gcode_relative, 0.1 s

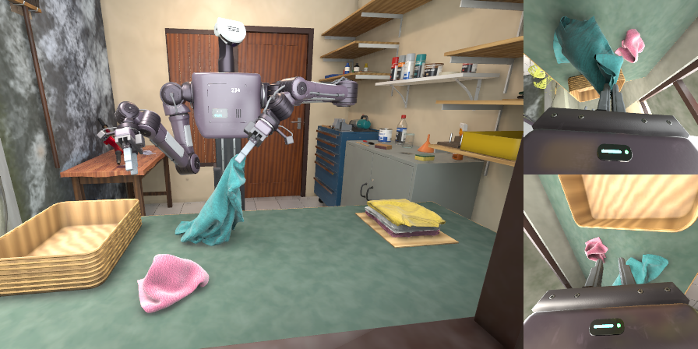R 421 -314 240, 57 16 -80, -82 5 -57, 28. L 506 26 283, 25 -64 -73, 94 0 33, 3. Base. Camera 1298 -14 453, -95 13 -27, 13 99 0

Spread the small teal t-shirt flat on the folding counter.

T2 G91 G1 X2.7 Y7.0 Z13.1 A-1.0 B-0.2 C1.1 S4.5
